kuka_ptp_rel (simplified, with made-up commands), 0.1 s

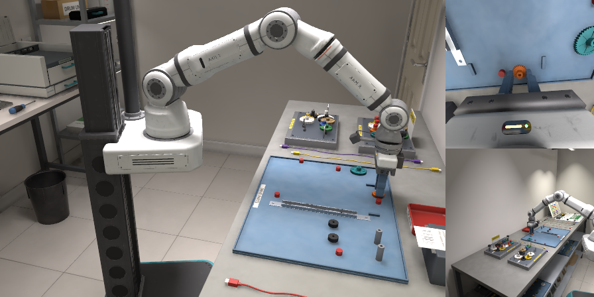R joints 24 57 72 0 51 -4, 670 -269 29, -1 0 -100, 33 94 0, 27. Torso joints 552. Base. Camera 174 -1234 615, 5 91 -42, 100 -5 0

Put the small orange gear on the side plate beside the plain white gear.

GRIP(0.0)
